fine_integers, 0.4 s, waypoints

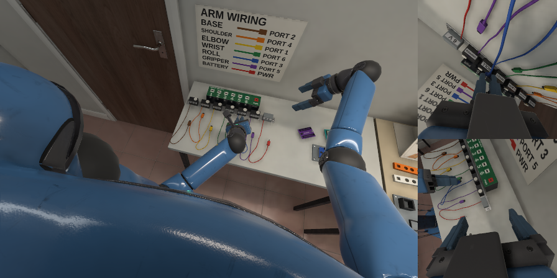R 688 -125 198, 3 54 -84, 100 -6 0, 94. L 568 72 77, 81 10 -58, -40 81 -42, 12. Camera 87 24 817, 41 17 -90, 39 -92 0
68766,-12455,19810,-19513,-18445,-5753,9400,56788,7196,7676,-7205,20791,-2370,1176

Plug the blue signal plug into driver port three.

68797,-12443,19790,-19517,-18447,-5748,9400,61222,14897,12499,-16971,17247,-6242,0
